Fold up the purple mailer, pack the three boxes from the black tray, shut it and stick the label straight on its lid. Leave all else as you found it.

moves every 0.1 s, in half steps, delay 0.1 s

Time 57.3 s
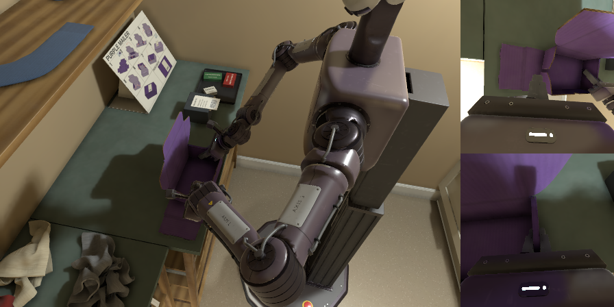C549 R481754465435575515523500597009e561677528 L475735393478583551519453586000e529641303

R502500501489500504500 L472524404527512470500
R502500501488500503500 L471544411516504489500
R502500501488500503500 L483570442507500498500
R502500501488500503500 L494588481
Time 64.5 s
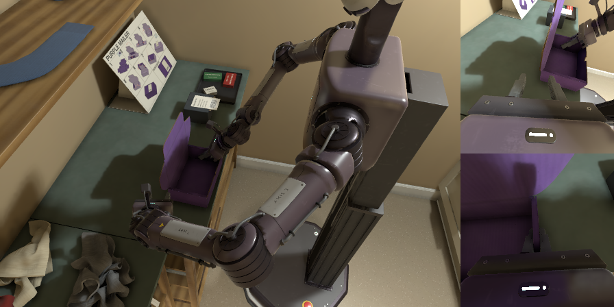C549 R481754465436575515523500597009e562678527 L449729401506552585600499494046e507647322

L478502546504524501500
L512508561500510500500
L541508538
L555502514
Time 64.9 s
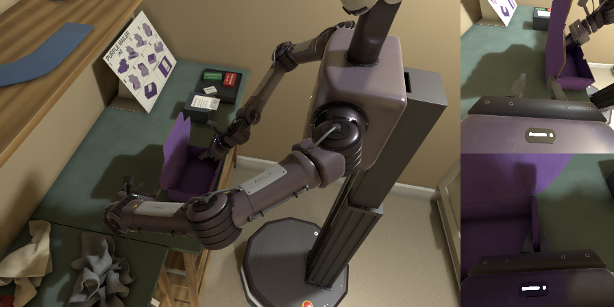C549 R481754465436575515523500597009e562678527 L446730411520550584597500477046e501649331

L555500506500500500500
L551500518e510494483
L542500534
L532498547
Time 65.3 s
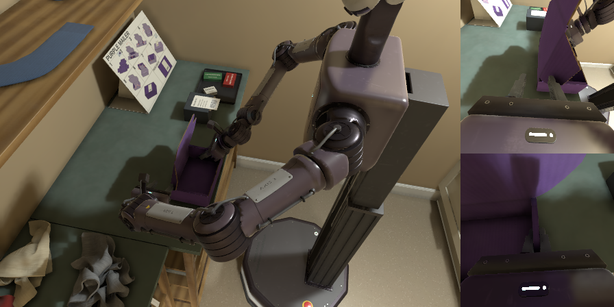C549 R481754465435575514522501598009e562677528 L456730413519550584597500478046e504648326

L523500552
L515498554
L501498546
L495498534502498501472
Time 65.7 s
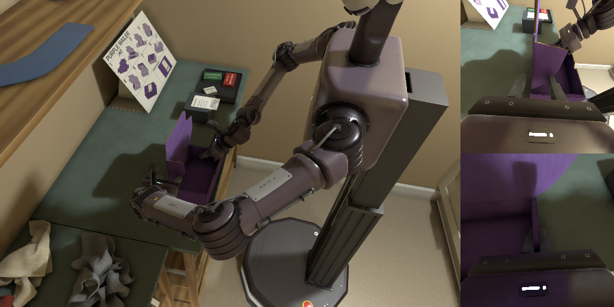C549 R481754465436575515524500597009e562678527 L460730423520550584597500477046e503649329

L502498517
L511498506500500500464
hold
hold
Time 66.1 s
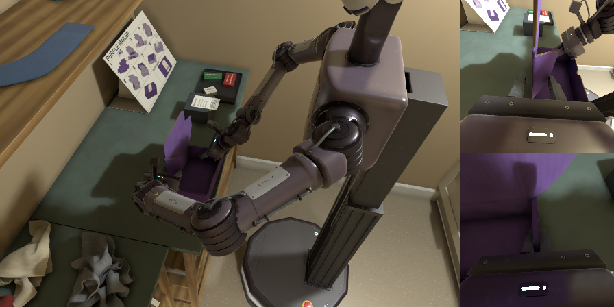C549 R481754465436575515523500597009e562678527 L461730426520550584597500477032e503650329

L502500501
L505500504500500500497
L506500502
hold
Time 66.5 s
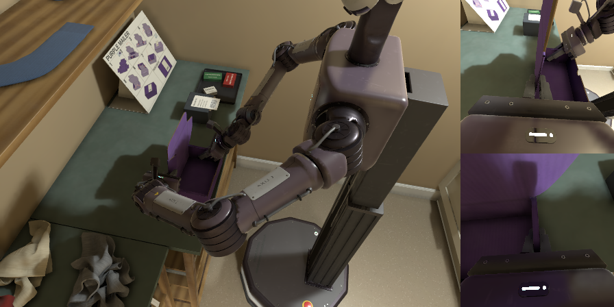C549 R481754465436575515522500597009e562678527 L460730426519550584597500478008e503650329

hold
L503500502500500500536
L502500501
L501500498
L500500497
L498498489498500499535
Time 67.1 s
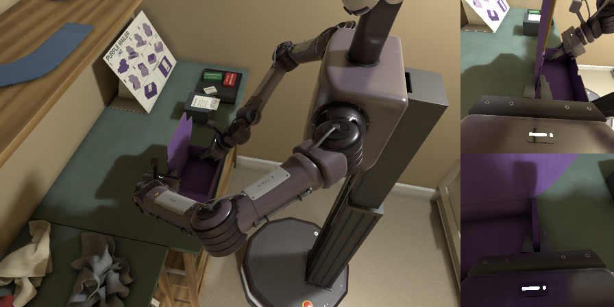C549 R481754465436575515523500597009e562678527 L460730426519550584597500478018e503650329

L500498463
L502498434500500500500
L504498421
L505498429
